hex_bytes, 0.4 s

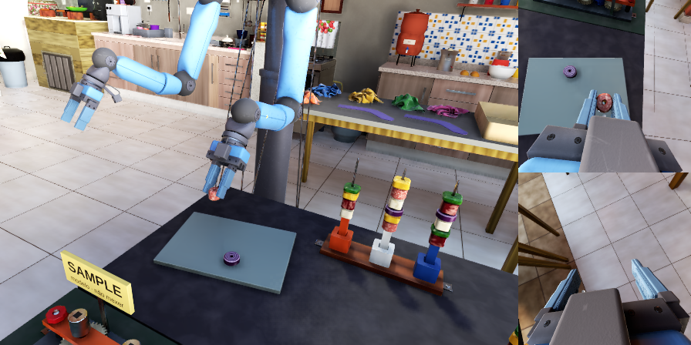R -571 348 1021, -38 82 -43, -75 0 67, 94. L -86 407 727, -29 76 -57, -89 0 46, 29. Base. Camera 536, 3 43 90, 100 -6 0

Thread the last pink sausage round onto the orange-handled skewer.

8008008008008008000008A143A545800800800BAC800800800
